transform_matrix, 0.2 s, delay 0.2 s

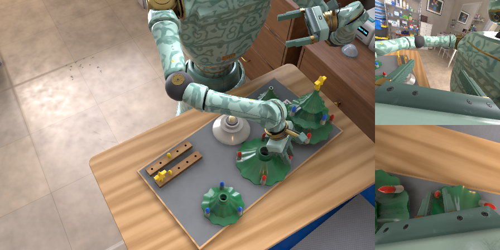R 682 -27 50, 32 28 -90, 65 -76 0, 24. L 383 82 308, -29 -94 -16, -96 29 3, 110. Base. Camera 1138 -502 1115, -54 17 -82, 36 93 -5
right matrix: 0.686 0.653 0.321 0.682 0.589 -0.757 0.282 -0.027 0.427 -0.004 -0.904 0.050; gripper: 0.024
left matrix: -0.017 -0.957 -0.291 0.383 -0.159 0.290 -0.944 0.082 0.987 0.030 -0.158 0.308; gripper: 0.110
base: 0.000 0.000 0.000

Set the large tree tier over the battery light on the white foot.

right matrix: 0.686 0.653 0.321 0.682 0.590 -0.758 0.280 -0.027 0.426 -0.003 -0.905 0.054
left matrix: -0.018 -0.957 -0.291 0.383 -0.159 0.290 -0.944 0.082 0.987 0.029 -0.158 0.308
